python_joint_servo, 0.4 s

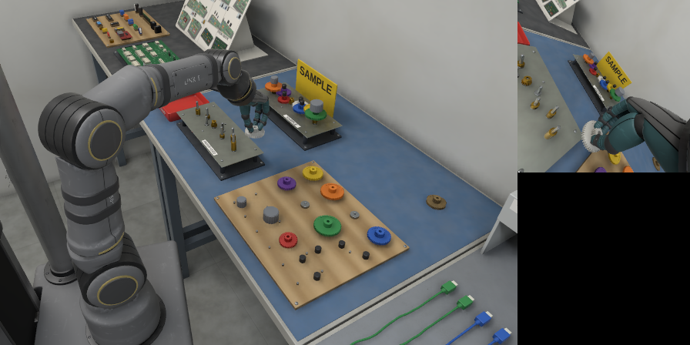R joints -15 -1 28 104 -10 42 16, 389 301 117, 1 -1 -100, 85 53 0, 8, tips 13 29 104, 20 50 106, 6 50 106. Torso joints 363. Base. Camera 180 -505 669, 20 74 -64, 97 -25 1
arm.servo_j([-0.263, -0.025, 0.491, 1.807, -0.169, 0.727, 0.283])
arm.gripper.move(0.008)
arm.move_thumb(0.013, 0.029, 0.104)
arm.move_index(0.020, 0.050, 0.106)
arm.move_middle(0.006, 0.050, 0.106)
torso.move(0.363)
base.move(0.000, 0.000, 0.000)

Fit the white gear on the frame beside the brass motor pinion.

arm.servo_j([-0.467, 0.184, 0.607, 1.640, -0.500, 0.796, 0.667])
arm.gripper.move(0.000)
arm.move_thumb(0.014, 0.037, 0.102)
arm.move_index(0.019, 0.046, 0.104)
arm.move_middle(0.005, 0.045, 0.104)
